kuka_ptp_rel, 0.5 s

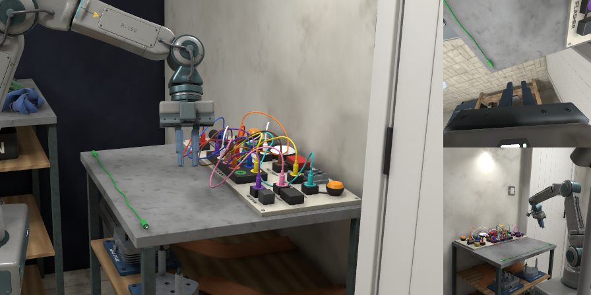R joints 19 15 12 96 -30 70 -81, 522 -170 134, -3 -43 -90, 100 -9 1, 18. Torso joints 372. Base. Camera 314 -1588 606, 18 94 -29, 98 -19 2

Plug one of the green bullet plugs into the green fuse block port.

PTP_REL {A1 -8.48, A2 -4.80, A3 -1.87, A4 32.56, A5 -38.84, A6 -9.15, A7 33.75}
